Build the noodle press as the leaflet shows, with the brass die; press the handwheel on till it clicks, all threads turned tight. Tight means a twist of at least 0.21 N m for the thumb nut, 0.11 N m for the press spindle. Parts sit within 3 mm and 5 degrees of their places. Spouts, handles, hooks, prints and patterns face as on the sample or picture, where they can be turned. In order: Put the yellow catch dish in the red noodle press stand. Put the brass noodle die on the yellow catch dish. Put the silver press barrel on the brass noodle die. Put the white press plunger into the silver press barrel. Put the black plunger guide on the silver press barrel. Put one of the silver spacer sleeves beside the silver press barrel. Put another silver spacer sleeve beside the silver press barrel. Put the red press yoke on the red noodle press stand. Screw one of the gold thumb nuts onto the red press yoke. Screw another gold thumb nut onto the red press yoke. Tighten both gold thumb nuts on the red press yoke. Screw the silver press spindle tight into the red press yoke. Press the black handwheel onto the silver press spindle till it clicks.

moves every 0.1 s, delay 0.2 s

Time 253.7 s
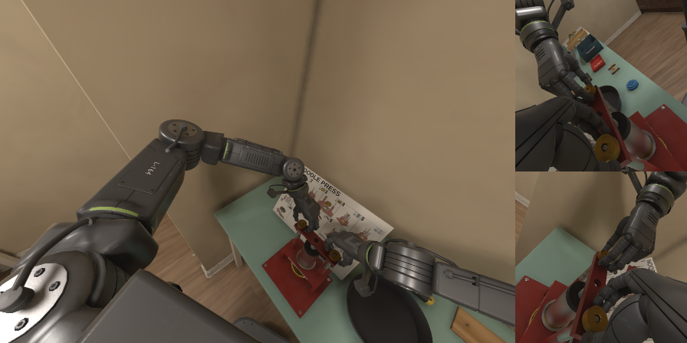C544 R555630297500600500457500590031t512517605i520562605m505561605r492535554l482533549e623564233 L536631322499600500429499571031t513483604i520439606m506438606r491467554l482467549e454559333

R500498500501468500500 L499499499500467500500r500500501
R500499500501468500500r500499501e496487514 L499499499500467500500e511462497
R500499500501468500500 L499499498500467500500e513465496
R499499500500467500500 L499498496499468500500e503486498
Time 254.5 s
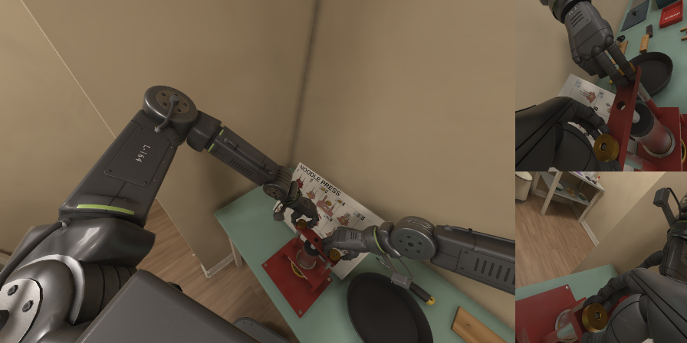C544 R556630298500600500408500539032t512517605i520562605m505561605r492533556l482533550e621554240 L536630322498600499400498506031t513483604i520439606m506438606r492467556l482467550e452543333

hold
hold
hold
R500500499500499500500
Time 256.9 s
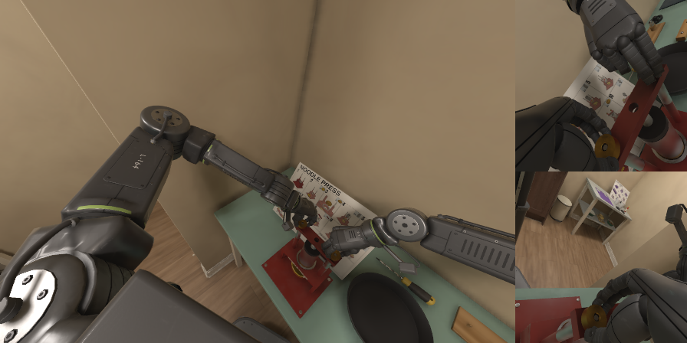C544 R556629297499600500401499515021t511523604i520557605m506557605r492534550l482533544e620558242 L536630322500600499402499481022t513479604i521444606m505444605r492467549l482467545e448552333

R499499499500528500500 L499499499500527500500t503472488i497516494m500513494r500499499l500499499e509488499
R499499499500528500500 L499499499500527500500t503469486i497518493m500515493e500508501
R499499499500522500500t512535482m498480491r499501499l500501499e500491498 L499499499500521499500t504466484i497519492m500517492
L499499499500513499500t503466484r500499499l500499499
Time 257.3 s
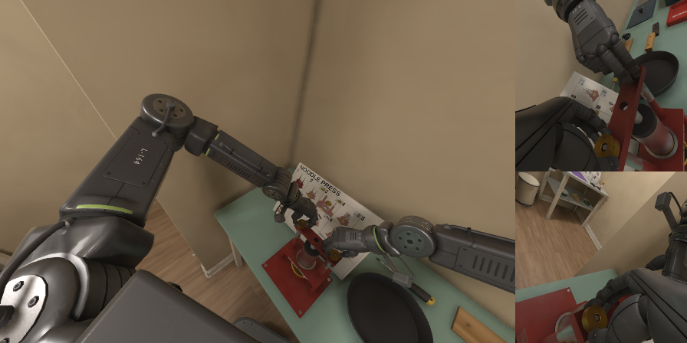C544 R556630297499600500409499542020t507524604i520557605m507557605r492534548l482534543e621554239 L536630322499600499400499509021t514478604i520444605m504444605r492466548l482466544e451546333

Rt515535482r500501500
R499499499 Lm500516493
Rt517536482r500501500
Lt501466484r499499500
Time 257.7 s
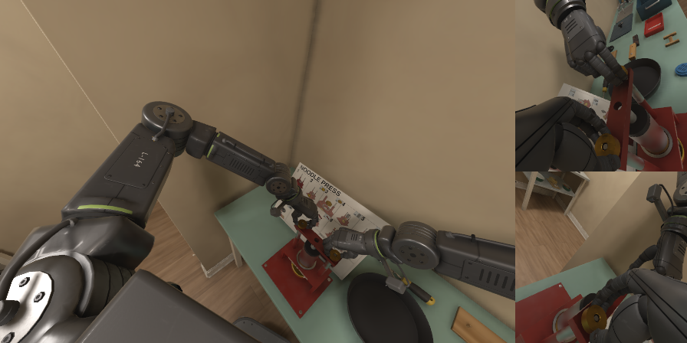C544 R556630297499600500416499555020t505524604i521556605m509557605r492535547l482535542e622552238 L536630322499600499403500524021t515478604i520444605m504445605r492465547l482465543e450550333

R499499499500504500500t518536481m495479490 L499499499500504500500
R499499498500514499500 L499499499500514500500
R498499498500522500500i497481493m499483492 L499499498500521500500
R497499498500519500500i496479492m505492497 L499499498500519499500t500466484m501515493
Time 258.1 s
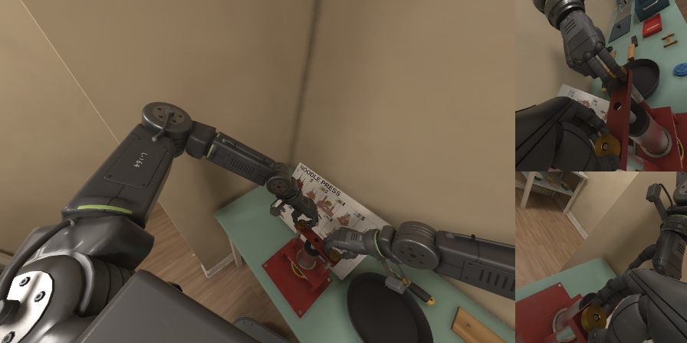C544 R556630298499600500418499557019t508524604i521557605m501553604r492536547l482535542e621552238 L536630322499600500403499526021t515478604i520444605m504445605r491465547l482465543e449550333

hold
R496499497i495478491m502490495
Lt499466484
hold
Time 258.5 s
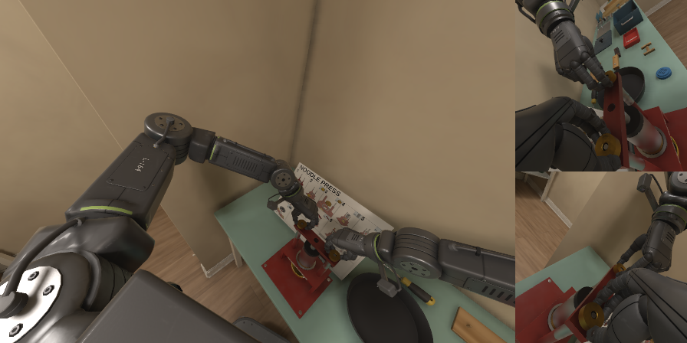C544 R556630298500600501429499571017t510525604i519558605m504552604r492536547l482535542e622554235 L536630322499600499410500543021t515478604i520444605m505445605r491464547l482465543e448556333

R495499496499501500500t514532484i497480493
R495499496499507500500t507516495i498491497m501496498 L498498498500506500500
R495499496499515500500t500499500i499500500m500501500 L498498498500515500500t498465483i497519493m499514493e508510500
R495499496500522500500i500501500 L498499498500522500500
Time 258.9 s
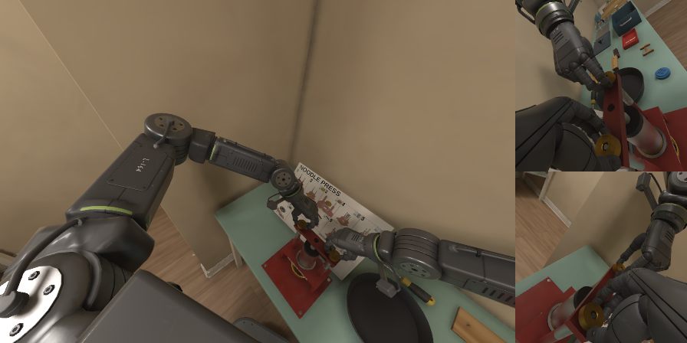C544 R556630298500600500430500571017t510524604i521558605m504551604r492536547l482535542e622554235 L536630322500600500410500544021t515478604i520444605m505445605r491464547l482465543e448556332

R496499497500526500500t502499500i500502500m500501500 L499499498500526499500
R498499498501522501500t502499500i500502500m500501500 L499499499500522499500
R498499499501514501500t502498500i500504500m500502500 Lt499466484m501516493
Rt504495500i500504500m501506500r500500501l500499503
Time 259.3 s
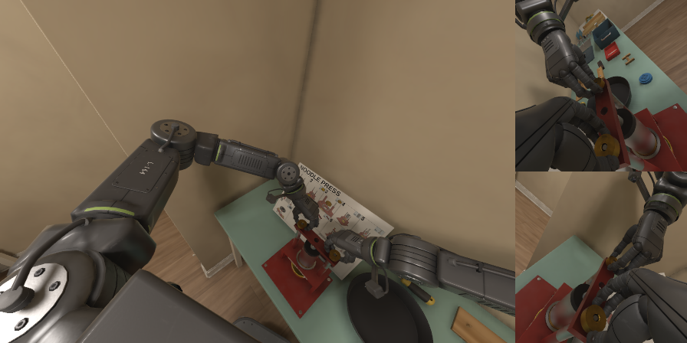C544 R556630297500600500448500585024t508521604i520560605m503555604r492536547l482535542e623559234 L536630322499600500422500563021t513478604i519444605m504445605r491464547l482465543e450560333

Rt505495500i500502500m501507500r500498505
Rt504497500i500499500m502504501r500499504l501498505
Rt501500500l500499502
R499500499500503500500r500498503l500500501 L499499498500503500500
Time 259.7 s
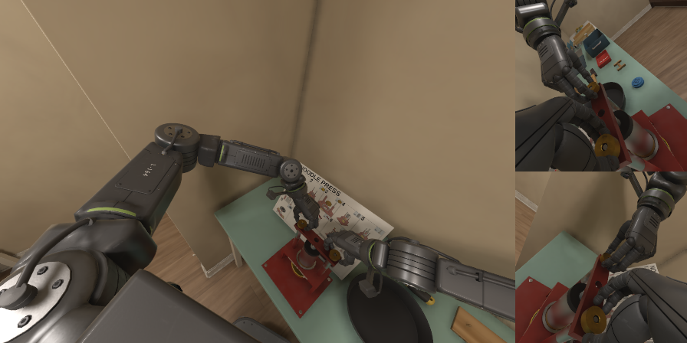C544 R556630298499600501455499590034t512516604i520563605m504561604r492535550l482534545e623562233 L536630322500600500428500569021t513478604i519444605m505444605r491464547l482465543e452562333

R499500499499510500500t499502500r500498503l500500501 L499499498500511500500
R499500499499519500500 L499499499500519500500
R499499499500524500500l500500501 L499499499500525500500
R499499498500524500500r500501501l500500501 L499499499500525500500e522503499
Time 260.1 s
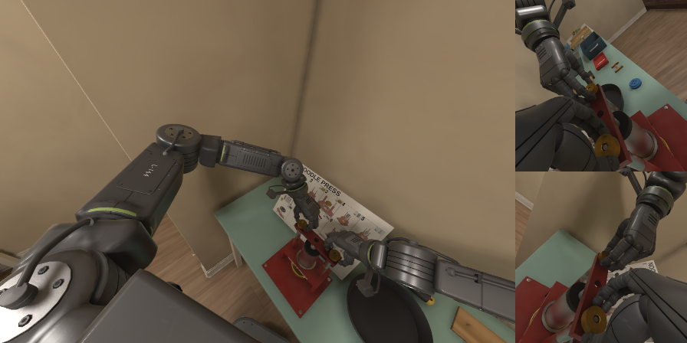C544 R556630298499600500461500592032t512517604i520562605m505562605r492533554l482533547e623562233 L536630322500600500432500573021t513478604i519444605m505444605r491464547l482465543e453562333

R499499499501517500500l500500501 L499499498500518500500
Rr500501501l500500501 Lt498466484m499515493
Rl501500501
hold
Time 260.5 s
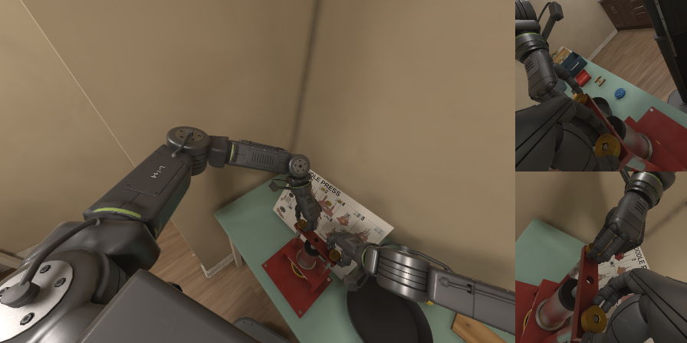C544 R555630297499600500483500599031t512517604i520562605m505562605r492534555l482533549e622567234 L536630322500600500451500587021t514478604i519443605m505445605r491464547l482465543e458564332

hold
Rt501500500l500500501
hold
Lt497466484
R499500498
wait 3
Lt496477491i499513496m500510496
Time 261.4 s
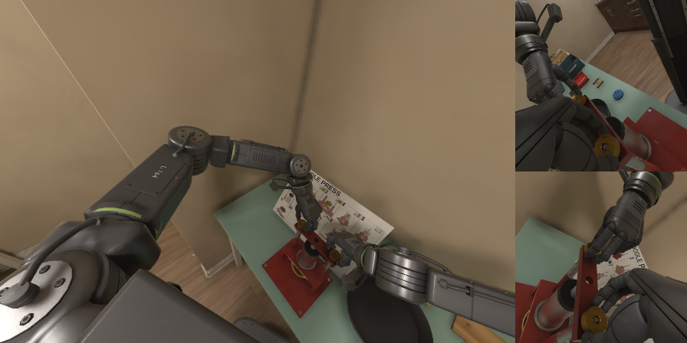C544 R556630297499600501485499599032t513517604i520562605m505562605r492534555l482533550e622567234 L536630322500600500452500588021t513478604i519443605m504445605r491464547l482465543e459563332

Lt499494498i500503499m500503499
Lt500501500i500499500m500499500
Lt500501500i500499500m500498500
Lt499501500i500498500m500498500
Lt499501500i500497500m500497500
Lt499503500i500496500m500496500
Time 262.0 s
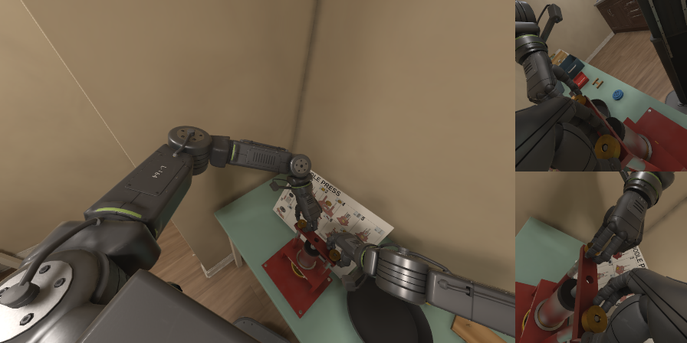C544 R556630297499600501485499599032t513517604i520562605m505562605r492534555l482533550e622567234 L536630322500600500453500588026t514481604i519442605m503443605r491464547l482465543e459563333

Li500499500m500497500
R499499499500497500500 L499499499500497500500t500503500r500500501l500500501
R499499499500488499500e502490499 L499499499500488500500t500501500m501500500r500502503l501502502
R499499499500478499500 L499499500500478500500t500499500m501500500r500501505l500501503
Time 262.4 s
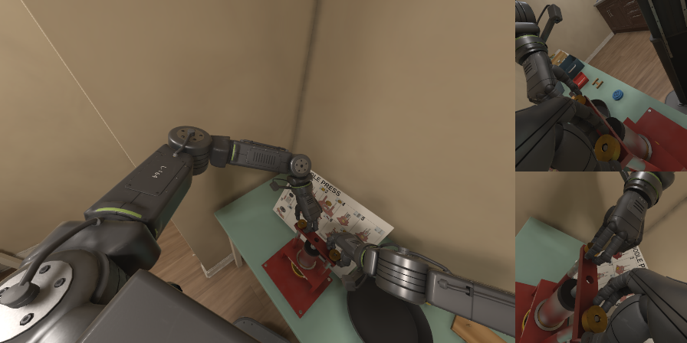C544 R556630297499600501485499599032t513517604i520562605m505562605r492534555l482533550e622567234 L537630322500600500453500588032t513483604i519439605m503439605r491464547l482465543e459563333

R499500499500472499500 L498499499500471500500i501499500m501500500r500501503l501502504
R499500498500469500500 L498499499500468500500r500500502l500500505
R499499499500468500500 L498499499500467500500r500500502
R499499499500467501500e499472510 L499499499500467499500t499500500
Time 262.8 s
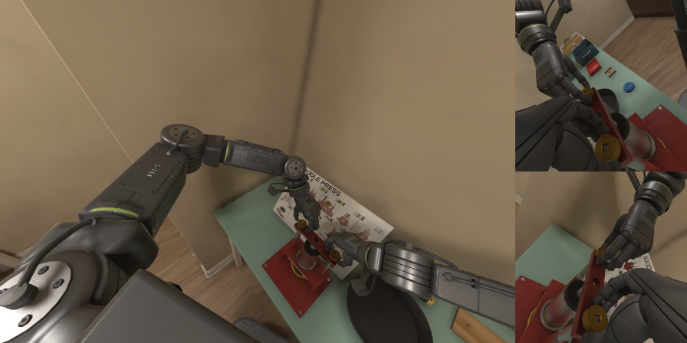C544 R555630297500600500462500593032t513517604i520562605m505562605r492534555l482533550e622564233 L536630322499600500433500575031t513483604i520439605m505439605r491466552l482467547e455562333

R499499500500467501500 L499499499500467500500r500500502e491478501
R500499500501467500500e495474516 L499499499500467500500r500500502e496484500
R501498501501468500500 L499499499500467500500m501499500
R500498500501468500500e497497512 L499499498500467499500e504475499
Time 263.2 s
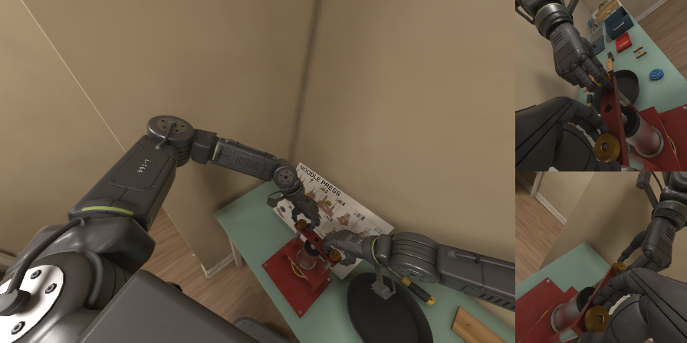C544 R555630297499600499431500572032t513517604i520562605m505562605r492534555l482533550e623556235 L536630322499600500411499545032t513483604i520438605m505439605r491466554l482467550e449557333

R499498500501467500500 L499499497500468499500
R498499499501470500500 L500498497499471499500
R498499499500478501500 L500498498499480499500
L500499499500488499500
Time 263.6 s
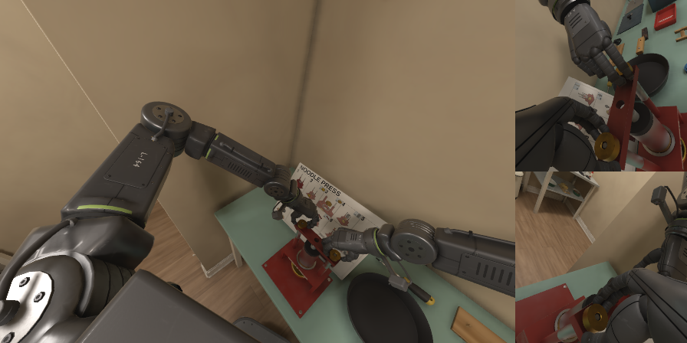C544 R556630297500600500410500544032t513517604i520562605m505562605r492534555l482533550e621552239 L536630322499600500401499511032t512483604i520438605m506438605r491466555l482467550e449550333

R498499499
hold
hold
hold
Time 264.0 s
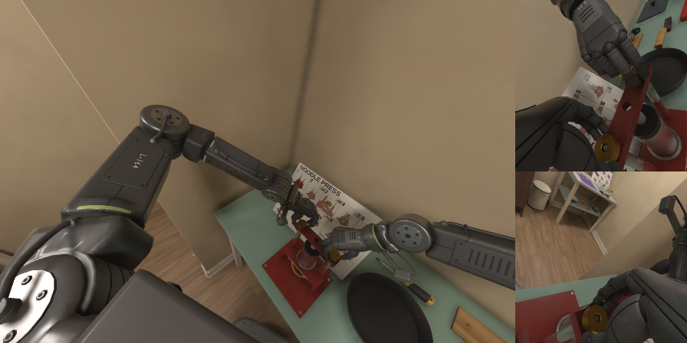C544 R556630297499600500405499530032t513517604i520562605m505562605r492534555l482533550e621555240 L536630322499600499400499497032t512483604i520438605m506438605r491466555l482467550e448552333

Rm500499500 Lt500499500i500501500m500501500
Rt500504500i499495500m500495500 Lt500496500i500505500m500505500
Rm500495500
Rt500504500i500495500m500495500 L499499499t500496500i500505500m500505500
Rt500501500i500499500m500498499 Lt500499500i500502500m500501500
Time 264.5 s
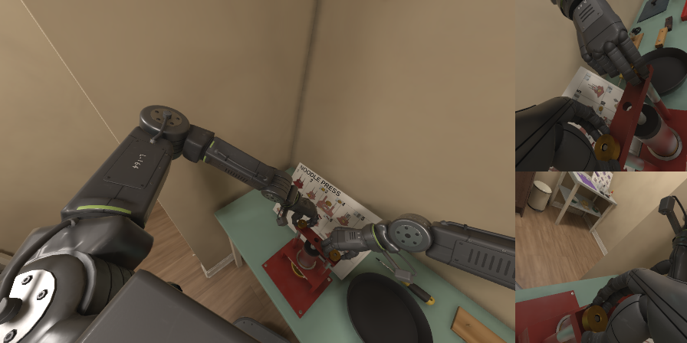C544 R556630297499600500405499530027t513519604i520559605m505559605r492534555l482533550e621555240 L536630322500600500400500496027t513481604i520441605m506441605r491466555l482467550e448552333

Rt501516496i499493498m500492497r500500499l500500499 Lt501485496i499508498m499507497r500500499l501500499
Rt503529489i498486496m499486494r500500497l500500498 Lt503472489i498514495m499514494r500500498l501500498
Rt504535484i498482494m499482492l501500498 Lt504465484i497518493m499518492
Rl501500498 Lr500500498l500500498
Rt505535484i498481494m500482492r500500498l501500498 Lt504465484i497519493m499517492r500500498l500500498
Rr500500498l500500498 Lr500500498
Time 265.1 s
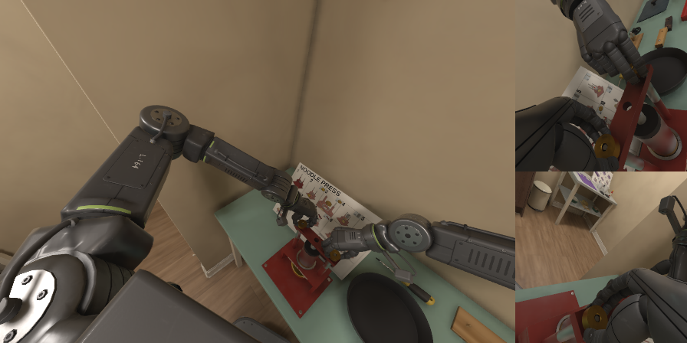C544 R556630297499600500405499530022t512522604i520557605m505556605r492534553l482533548e621555240 L536630322500600500400499496021t513478604i520444605m505444605r491466553l482467548e448552333

Ri497481493r500500498l500500498 Lr500500498l501499498
hold
R499499498500506500500t505535483r500500498l500500498 L499499499500507500500r500500498l500500498
R499499498500515500500 L499499499500515500500e509486500
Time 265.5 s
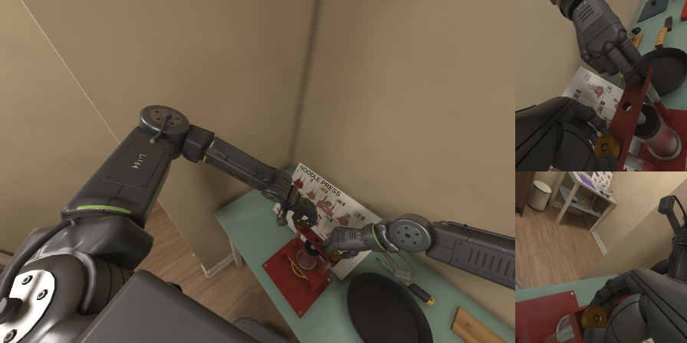C544 R556630297499600500405499530021t512522604i522556605m507556605r492534551l482533546e621555240 L536630322500600500400499496020t512478604i521444605m503445604r491466551l482466546e448552333

R499499498500522500500e502492494 L499499499500522500500m502516493r500499498l500500498e508492500
R499499498500526500500t507535483m497481491r500501498l500501499e503496492 L500499499500526500500
R499499498500527500500 L500499499500527499500
R499499499501528500500 L499499497500528499500t499466484r500499499l500499499
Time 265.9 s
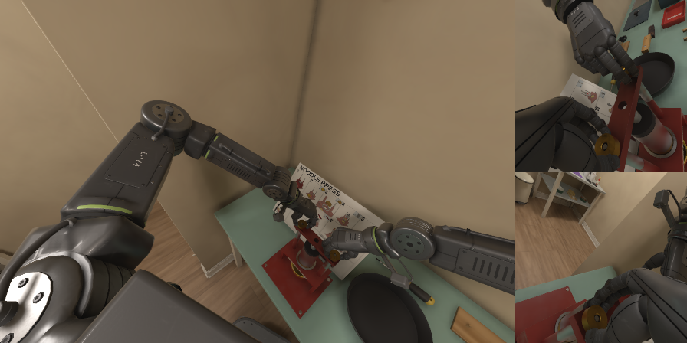C544 R556630297499600500411500545021t510522604i522555605m507557605r492534549l482533544e621553239 L536630322499600500401499513020t515477604i521443605m504445605r492466548l482466544e449549333

R499499499501522500500t512534483i495482493r499501499l500501499 L499498497500523499500
L498498496t495466483i497521492m500514493r500499499
hold
R499498499500503500500t515534483i494481492m502483492r500501500 Lt493466483
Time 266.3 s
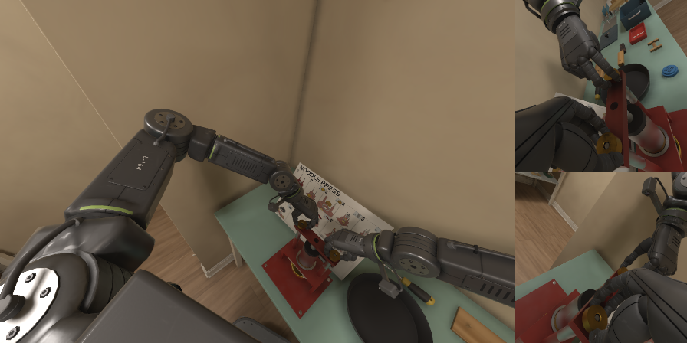C544 R556630297500600500426500568019t507524603i523555605m502555605r491535547l482535543e622554236 L536630322499600500408499539020t519477604i520443605m505446605r492465547l482465542e449554333

hold
hold
R498499497t515535482 Lt492466483
L498498496500501500500
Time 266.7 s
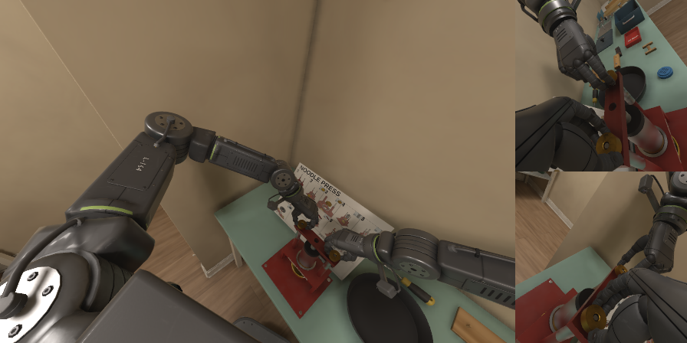C544 R556630297499600500429499570020t508523604i518557605m506554605r491536547l482535543e622555235 L536630322500600500409500542020t519477604i520443605m504446605r492464547l482465542e449555332

hold
Lt491466483i497520492
R497499496500503500500t515535482 L498499496500503500500
R497499496500509500500 L498499497500509500500
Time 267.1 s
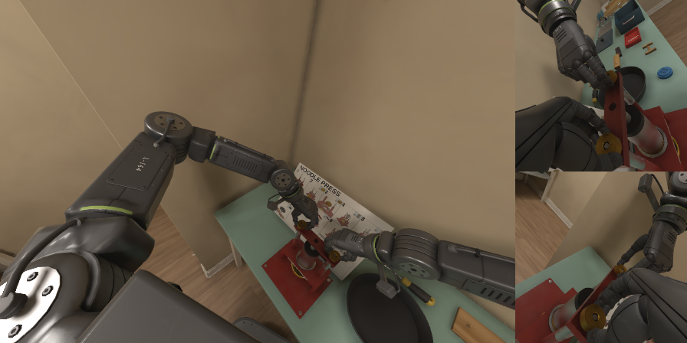C544 R556630297499600500429499570020t509523604i517557605m506554605r491536547l482535543e622555235 L536630322499600499409500541020t518477604i520443605m504446605r492464547l482465542e448555332

R497499496500513500500 L499498497500514500500
R497499496500511500500 Lt491466483
hold
L499499497500504499500
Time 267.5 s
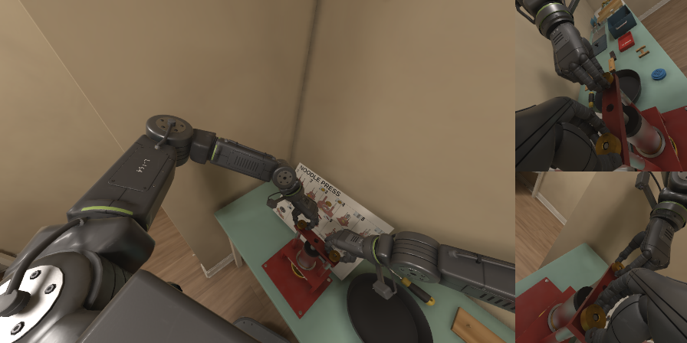C544 R556630297500600500435500576021t511523604i517557605m506555605r491536547l482535543e622557234 L536630322499600499413500549020t517477604i519443605m504445605r492464547l482465542e449557332

hold
R498499497
hold
hold
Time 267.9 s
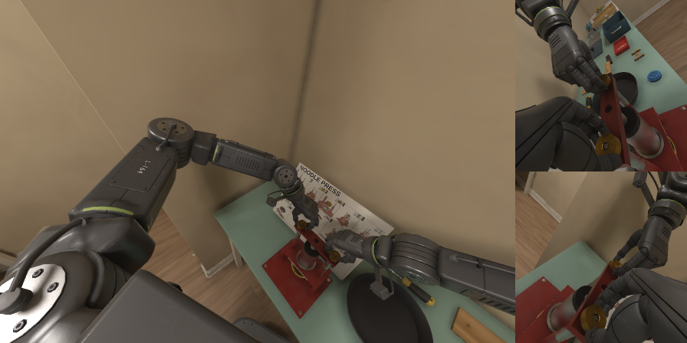C544 R556630297500600500437499578021t511522604i517557605m506555605r491536547l482535543e623558233 L536630322500600499415500552020t517477604i519443605m504445605r492464547l482465542e449559332

R498499497499509500500 L498499497501509500500
R498499497499520500500t515536481i500480493 L498499497500520500500
R498499497500522500500 L499498497500522500500
L499498497500516500500
L498498497500509500500
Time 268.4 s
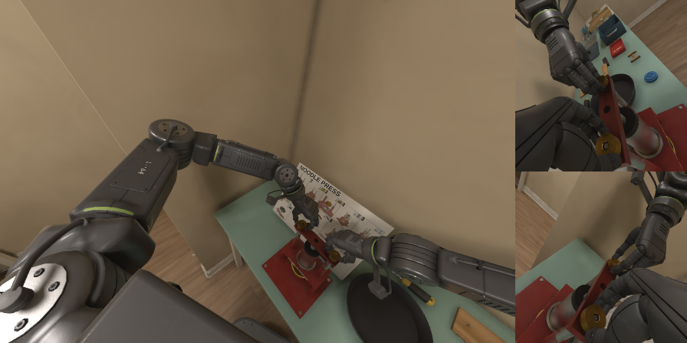C544 R556630297500600500443500582021t511522604i518557605m506555605r491536547l482535543e623560233 L536630322500600500419500558020t517477604i519443605m504445605r492464547l482465542e449560332

R496499496500504500500i496479492
R496499497
hold
hold
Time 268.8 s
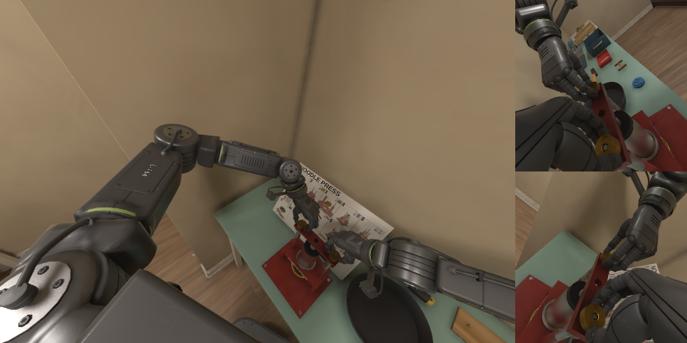C544 R556630297500600500454500589019t511523604i522557605m506554605r491536547l482535543e622562232 L536630322499600499427500569021t517478604i519443605m504445605r492464547l482465542e451562332

Rt511524490i496486495m499489495 Lt493476490i499513496m500510496
Rt503506499i499497499m500497499 Lt498494498i500503499m500503499
Rt500499500i500501500m500501500 Lt500501500i500499500m500499500
Rt501499500i500501500m500501500 L499499499t500501500i500498500m500499500
Rt502498500i500502500m500501500 Lt499501500i499498500m500498500
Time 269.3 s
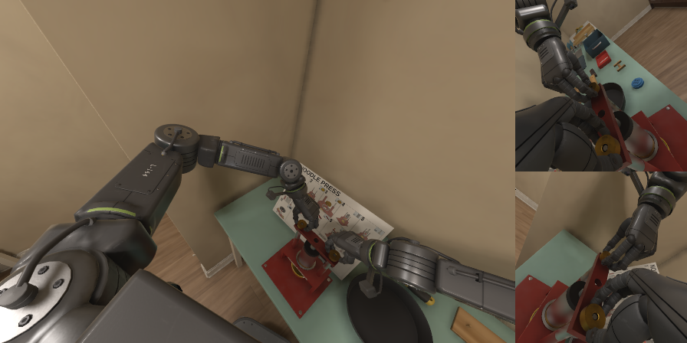C544 R556630297500600500455500589021t509522604i523557605m506555605r491536547l482535543e622563232 L536630322499600499428500569022t518479604i519443605m504444605r492464547l482465542e451562332

Rt502498500i500502500m500501500 Lt499502500i500498500m500498500
Rt502495500i500505500m500504500r500500501l500500501 Lt499503500i500497500m500496500
Rt502495500i498503500m500505499r500499504l501498503 Lt499504500i500499500m500497500
Rt501498500i498501500m500504499r500499503l500499503 Lt498503500r500500501l500500501
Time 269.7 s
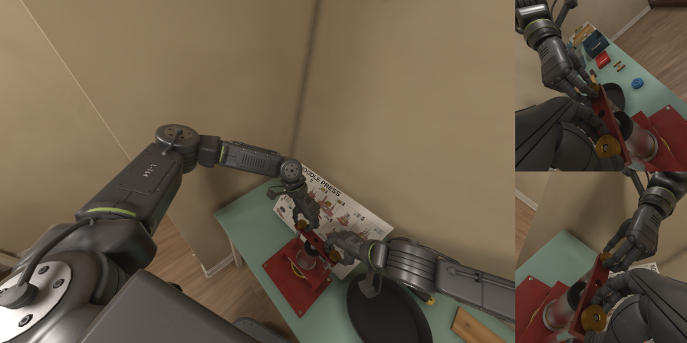C544 R556630297500600500456500590027t511519604i523560605m506558605r491536547l482535543e623563232 L536630322500600499428500569028t518481604i519440605m504442605r492464547l482465542e452562333

Ri498499500m500501500r500499505l501498503 Lt497501500m501499500r500501503l500502504
R499499499500497500500t501501501r500500503l500499504 L499500499500497500500t497499500i501500500l500501503
R499499499500489500500r500501503 L499500499500489500500t497499500r500501505l501501505
R499499499500480500500r500500502 L499499500500480500500e493487501
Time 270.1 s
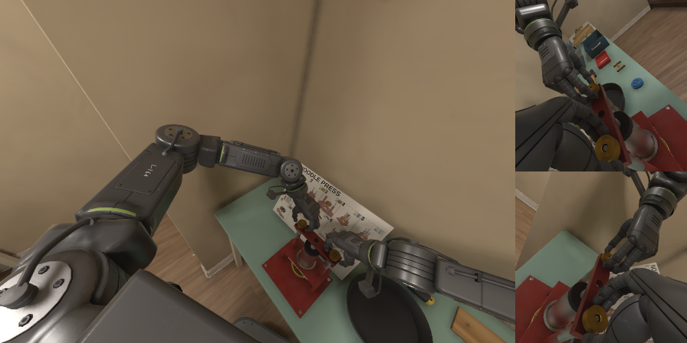C544 R556630297500600500455500590033t512516604i521562605m506562605r492535552l482533547e623563233 L536630322500600499428500569032t515484604i519439605m504439605r492465549l482466545e452562333

R499499499500474500500l501500501e499476510 L499499499500474500500r500500503l501501503
R499499499501472500500 L499498499501472500500r500500502
R499499500501472500500r500499501 L499499499501471500500l500500501
R500499500501472500500l500500501e496485513 L499499499500471500500r500500501l500500501e499482500
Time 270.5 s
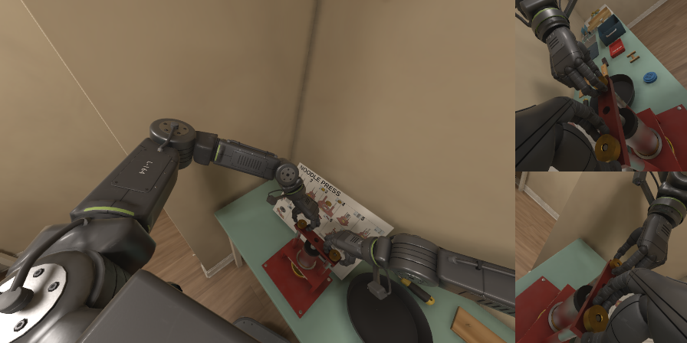C544 R555630297500600499437500578032t513517605i520561605m506562605r492535554l482533549e623559234 L537630322499600499415500552032t513483604i520439605m505439605r492466553l482467549e450559333

R500499500500471500500e498496511 L499499499500471500500i500499500r500500501e504475499
R500499500500473500500 L499499498500474499500e502485499
R499499499500481501500 L499498498500482499500r500501501
R498498499
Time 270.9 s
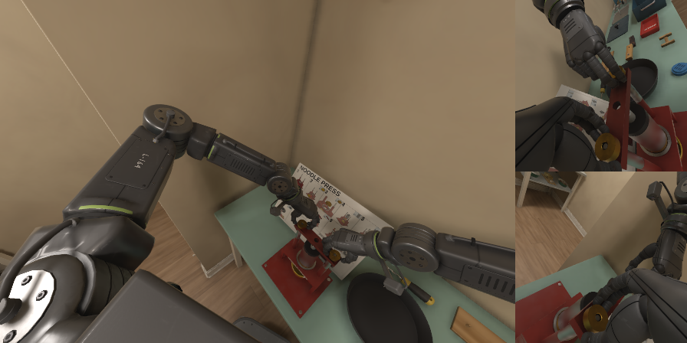C544 R556630297500600500416500554032t513517605i520561605m506562605r492534555l482533550e622553237 L536630322499600500403499523032t513483604i520439605m505439605r492466555l482467550e450551333

hold
hold
hold
Rt500502500i500499500m500499500 Li500501500m500501500
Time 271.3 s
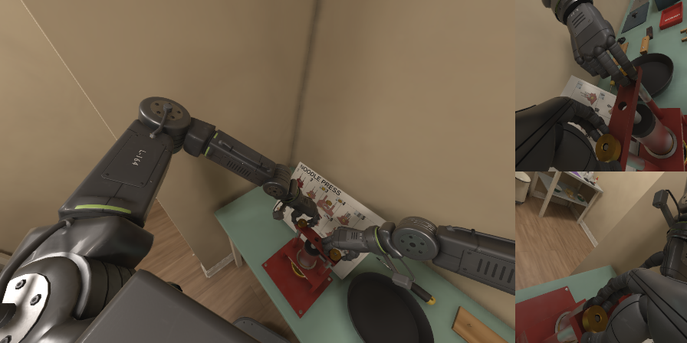C544 R556629297499600500410499544032t513517605i520561605m506562605r492534555l482533550e622554238 L536629322499600500401499511032t513483604i520438605m505439605r492467556l482467550e449548333

Rt500506500i500495500m500495500 Lt499496500i500505500m500505500
hold
Rt500506500i500495500m500495500 Lt500496500i500505500m500505500
Rt500504499i499498500m500499500 Lt500499500i500501500m500501500
Rt502520493i498491497m499491496r500500499l500500498 Lt502484496i499508498m500508497r500499498l500500499
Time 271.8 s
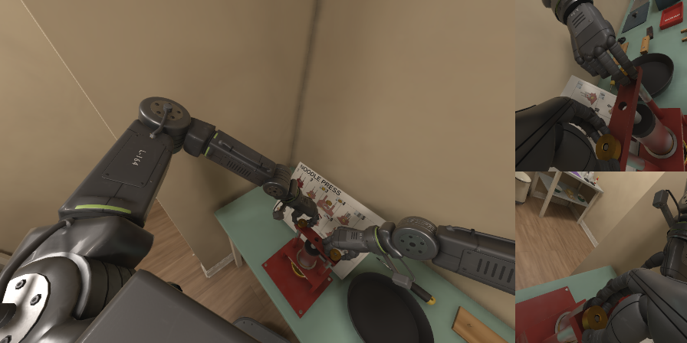C544 R556629297499600500410499543025t513520605i521558606m506558606r492534555l482533550e621554238 L536629322499600500401499511026t512481604i520442605m505443606r492467556l482467550e449548333

Rt504533485i498483494m499485493r500500497l501500498 Lt503470488i498515495m500515493r500500497l500500498
Rt505539480i498480492m499481491l501500498 Lt505463482i497520493m499519491l501500498
Rt503537481m499482492r500500498l501500498 Lr500500498l501500498
Rt503535482i496482493r500500498l501500498 Lt506464482i497521492m500519491r500500498l501500498
Rt503537480i496481493m500481491r500500498l500500498 Lt506464482r500500498l500500498
Rr500500498l500500498 Lr500500498l500500498
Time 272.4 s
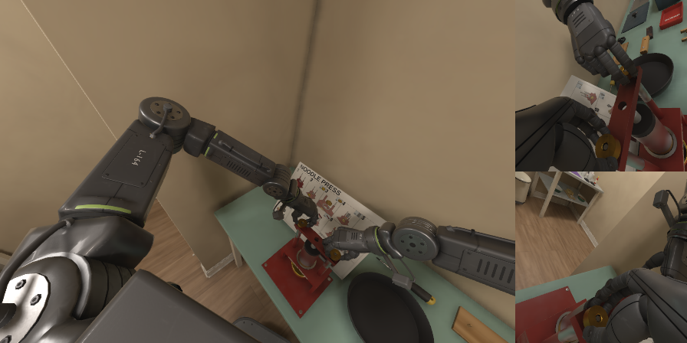C544 R556629297499600500410499543020t514523604i522556605m504557605r492534553l483533548e621554238 L536629322499600500401499511021t512477604i520443605m503445605r492466553l483467548e449548333

Rt504537481r500500498l500500498
R499499500501506500500r500500498 L499500497500506500500r500500498l500500498
R499499500501515499500 L499500498500514500500
R499499500500522500500 L499500498500522500500
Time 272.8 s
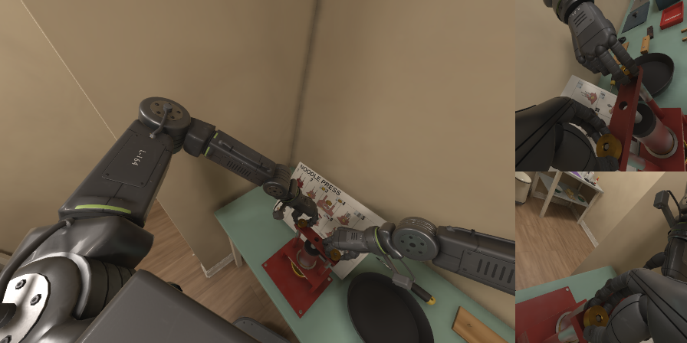C544 R556629297499600499410499543020t514524604i522555605m504558605r492534550l482533545e621554238 L536629323499600500401499511021t512478604i520444605m506444605r492466550l482467545e449548333

R499499500500526500500r500501499l500501499 L499500497499526500500r500499499l500499499
R499499500500528500500 L498500497499528500500
R499499501500528500500 L498500496499529500500
R500499502501523500500 L498500496499523499500t499463482m499517492r499499499l500499499
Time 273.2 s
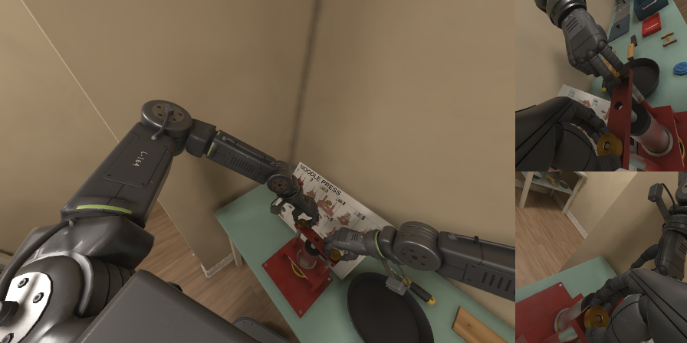C544 R556629297500600500420500560020t510524604i522555605m505559605r492534549l482533544e622552237 L537629323499600500404499529021t516478604i520443605m506445605r492466549l482467544e449550333

Rt511537481m499479491r499501499l500501499 L497500495499515499500
Lt494464482m500515493
hold
R499499501500502500500t513537480i494481492r500501499l500501500 Lt493464482r500499499l500499500
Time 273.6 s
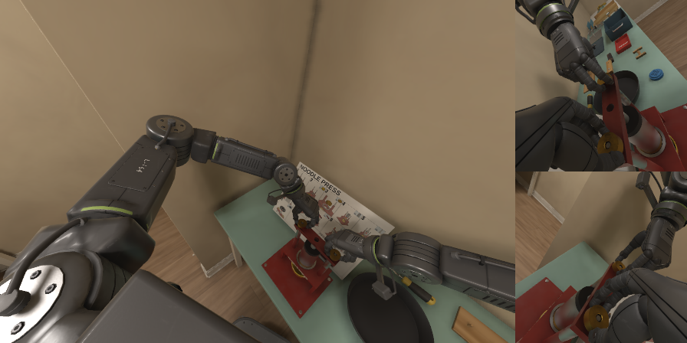C544 R555629297499600500437500578019t507524604i523554605m504558605r492535548l482534543e623556234 L537629323500600500415500552020t521477604i519442605m504447605r492465548l482466543e449557333

hold
Lt492464482m500515492
R500499500t514537480
R500499500501504500500 L497500495499505501500t496476491i499515496m500510496
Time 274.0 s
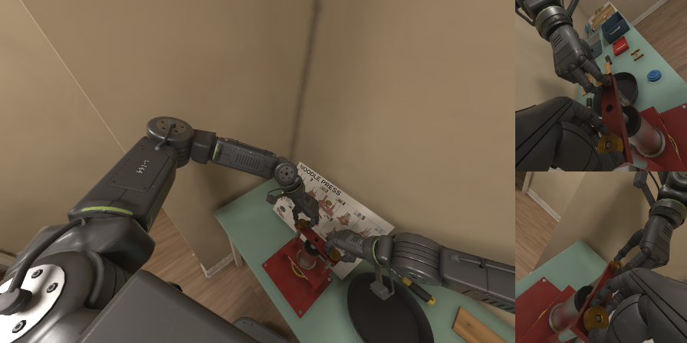C544 R555629297499600500439500579019t507524604i522555605m502557604r491536547l482535543e623557234 L537629323501600500415501553020t521477604i519442605m504447605r491464547l482465543e449558333

R500499500500515500500 L498500496500515501500t499494499i500504499m501502499
R500499500500522500500t515537480 L498500496500523501500t501501500i500499500m502499500
R500499500500520500500 L498500496499520501500t500502500i500498500m501498500
L498500497499512500500t499502500i500498500m501499500
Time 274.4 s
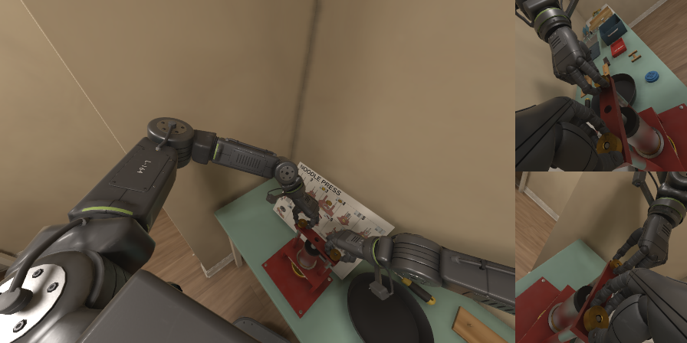C544 R555629297499600500442500581019t507524604i521555605m502557605r491536547l482535543e623558233 L537629323500600500418500557020t520477604i520442606m502447605r491464547l482465543e450559333

Rt516537479i495479491 Lt500502500i500497500m500499500
Lt498505500i500496500m501496499r500500501l500500501
Lt495504500i500499500m501495499r500503503l500502504
Rt516535483i500482493m502482491 Lt494502501m502495500r500502505l500501503
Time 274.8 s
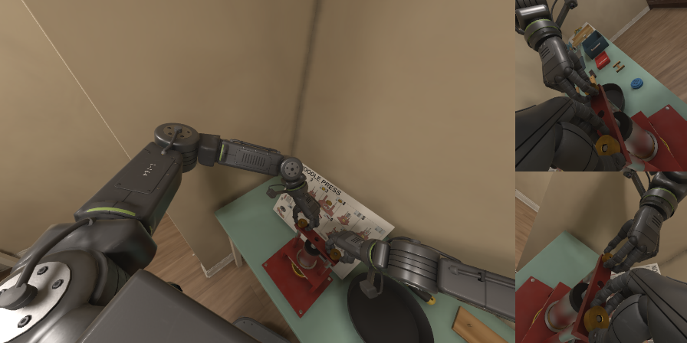C544 R555629297499600500455500590020t507524604i520555605m502557605r491536547l482535543e623562233 L536629322500600499429500570026t521480604i520439606m504443606r491464547l482465543e452562333

Rt507518495i503491498m501493497 Lt495500501m501498501r500501503l501502504
Rt497501500i501499500m500503501 Lt497500500m501500500r500500502l500500502
Rt496499499i499500500m500504501 Lm500501500r500500502
Rt497498500i499500500m499504501 L498499499t499500500m500501500l500500501
